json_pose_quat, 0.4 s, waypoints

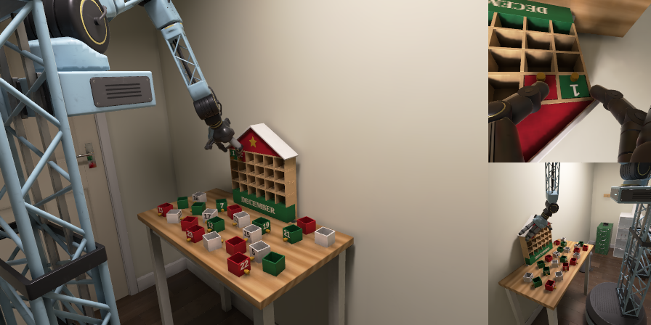R 759 133 275, 62 12 -78, 5 98 18, 60, tips 0 -42 175, 30 125 157, 0 41 178, -30 125 157. Camera -294 -697 562, 78 57 -25, 57 -82 -7
{"arm": {"position": [0.759, 0.133, 0.275], "rotation": [0.322, 0.052, 0.942, 0.080], "gripper": 0.060, "thumb": [0.000, -0.042, 0.175], "index": [0.030, 0.125, 0.157], "middle": [0.000, 0.041, 0.178], "ring": [-0.030, 0.125, 0.157]}}

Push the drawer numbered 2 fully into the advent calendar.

{"arm": {"position": [0.711, 0.135, 0.268], "rotation": [0.316, 0.020, 0.945, 0.083], "gripper": 0.062, "thumb": [0.000, -0.044, 0.176], "index": [0.030, 0.124, 0.157], "middle": [0.000, 0.042, 0.178]}}
